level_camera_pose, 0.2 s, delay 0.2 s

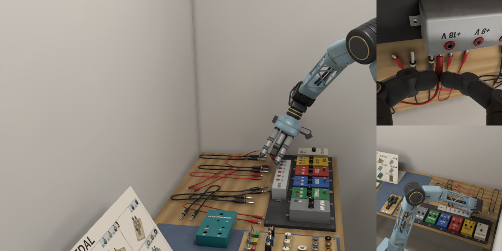R 301 650 1804, -49 86 -13, -23 -28 -93, 3, tips 0 -14 158, 30 110 168, 0 11 161, -30 110 168. Base. Camera 722, -1 27 96, 100 5 0
R575663701451586487477472407003t500500500i500500500m500500500r500500500 B500500500

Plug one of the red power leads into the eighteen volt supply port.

R576662701485596475476472407000t500503498i500497502m500496498r500497502
